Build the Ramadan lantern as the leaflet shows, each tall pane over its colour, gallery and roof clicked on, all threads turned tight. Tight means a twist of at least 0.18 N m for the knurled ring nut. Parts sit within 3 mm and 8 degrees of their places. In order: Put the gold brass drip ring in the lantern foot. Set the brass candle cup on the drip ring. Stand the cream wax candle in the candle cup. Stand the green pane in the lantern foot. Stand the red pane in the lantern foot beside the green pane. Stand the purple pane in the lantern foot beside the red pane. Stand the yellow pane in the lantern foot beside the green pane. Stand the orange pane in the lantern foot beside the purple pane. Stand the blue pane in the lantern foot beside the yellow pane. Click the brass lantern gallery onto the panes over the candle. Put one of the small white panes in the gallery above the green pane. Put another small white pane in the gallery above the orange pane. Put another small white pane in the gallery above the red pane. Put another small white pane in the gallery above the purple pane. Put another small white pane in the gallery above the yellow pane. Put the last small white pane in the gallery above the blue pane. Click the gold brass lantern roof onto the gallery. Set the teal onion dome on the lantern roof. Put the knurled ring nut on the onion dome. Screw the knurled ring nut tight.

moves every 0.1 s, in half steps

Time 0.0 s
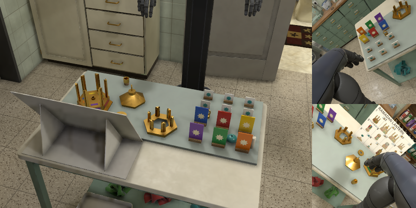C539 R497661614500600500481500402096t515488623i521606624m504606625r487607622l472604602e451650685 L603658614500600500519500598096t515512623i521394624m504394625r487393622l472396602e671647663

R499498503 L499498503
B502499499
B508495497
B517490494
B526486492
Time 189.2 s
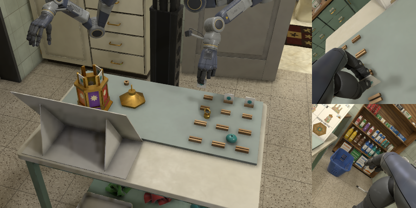C539 R369704614489590459477457413096t515488623i521606624m504606625r487607622l472604602e419723693 L549714556499600500524501597000t515458623i523447625m507447625r490459557l479460552e621642625

L407446482498488504500r499499499l500499499e472488393
L404452482499488506500e460492386
L404456482499488506500e448512382
L404458482499486503500r500498499l500499499e437518379
L402460483498486504500e420522382
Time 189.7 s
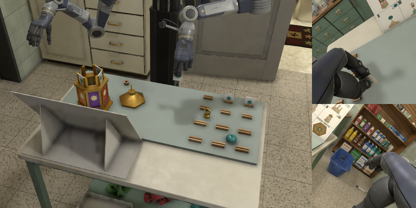C539 R369704614489590459477457413096t515488623i521606624m504606625r487607622l472604602e419723693 L522702550495600498511502599000t515458623i523447625m507447625r490458556l478458551e608643594

L400462482498488504500e410522391
L400464482498488504500e399510405
L402466483498486504500e393488422
L402468483498486504500e388480437
L400468482498488504500e389482449
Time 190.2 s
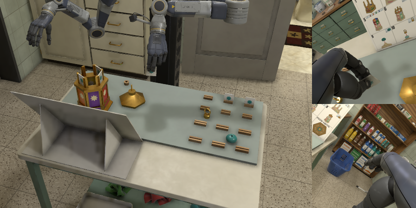C539 R368704614489590459477457413096t515488623i521606624m504606625r487607622l472604602e419723694 L495692545492600496498504600000t515458623i523447625m507447625r490457556l478458551e581643571

L400470482498488504500e389484460
L400470482498486504500e388488470
L400472482496486505500e390488481
L399474480496486505500e389488491
L399474480496486505500e387494499
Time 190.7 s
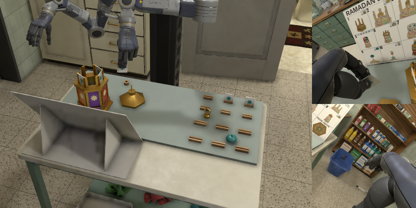C539 R368704614489590459477457413096t515488623i521606624m504606625r487607622l472604602e419723694 L466685540489599492485506599000t515458623i523447625m507447625r490457556l478458551e549639564

L400478482498486504500e389500507
L405482483498488504500e395500516
L412486484495488503500e401500523
L428490486495490503500
L447498490498494504500
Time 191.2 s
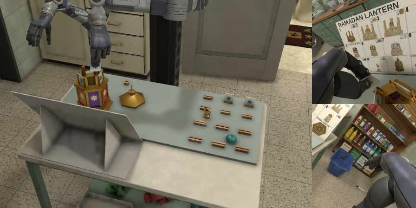C539 R368704614489590459477457413096t515488623i521606624m504606625r487607622l472604602e419723694 L443681536488599489475507596000t515458623i523447625m507447625r490457556l478458551e522639569

L472506493498496504500
L491510496
L499508498
hold
hold
hold
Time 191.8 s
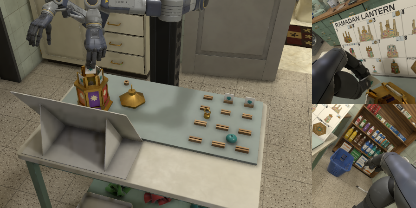C539 R368704614489590459477457413096t515488623i521606624m504606625r487607622l472604602e419723694 L439683535487598488473508596000t515458623i523447625m507447625r490457556l478458551e517641571

hold
hold
L506498501
hold
L506498501
hold
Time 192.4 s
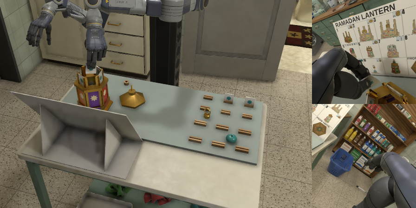C539 R368704614489590459477457413096t515488623i521606624m504606625r487607622l472604602e419723694 L439683535487598488473508596000t515458623i523447625m507447625r490457556l478458551e517641571

hold
L502504503498500501500
L500508504498500504500
L502510503496500505500
L503510501
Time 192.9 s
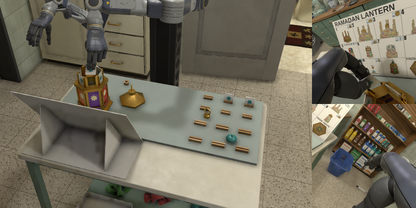C539 R368704614489590459477457413096t515488623i521606624m504606625r487607622l472604602e419723694 L439685535485598486473509596000t515458623i523447625m507447625r490457556l478458551e518642570

L503508501
L503506501
L504506502t509456469m497524484
L504506502
L507506503
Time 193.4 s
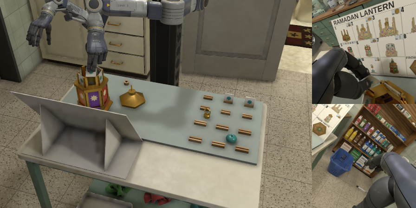C539 R368704614489590459477457413096t515488623i521606624m504606625r487607622l472604602e419723694 L439687535485598486473509596000t515458623i523447626m506447625r490457556l478458551e518643570

L508504502
L504504500501498494500
L498506501504498488500
L496510500506500482500
L496512500504500483500
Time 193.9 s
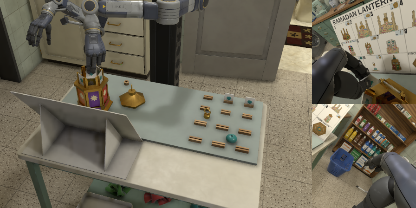C539 R368704614489590459477457413096t515488623i521606624m504606625r487607622l472604602e419723694 L438689535494599489473509596000t515458623i523447626m507447625r490457556l478458551e514644571

L498508501503500489500
hold
hold
L503508501502500499500
L500518500501500497500
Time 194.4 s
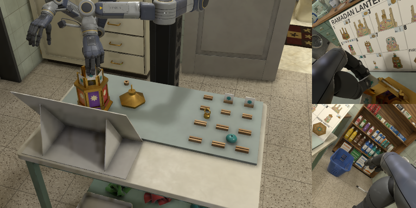C539 R368704614489590459477457413096t515488623i521606624m504606625r487607622l472604602e419723694 L438691534498599490473509596000t515458623i523447626m507447625r490457556l478458551e511645573

L501524502501500497500
L501524502e492506502
L503522501
L504518502
L504514502
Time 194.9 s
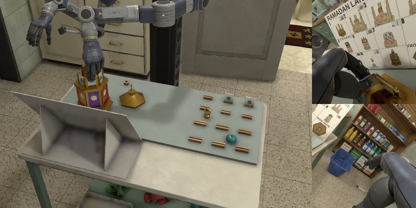C539 R368704614489590459477457413096t515488623i521606624m504606625r487607622l472604602e419723694 L438698535499599490473509596000t515458623i523447626m506447625r490457556l478458551e510647573

L504510502t508456470i493526485
L504506502
L503504501t505465480i495520490m498519489
Lt501487495i498507497m499507497
L502502503t500501500i499499500m500499500
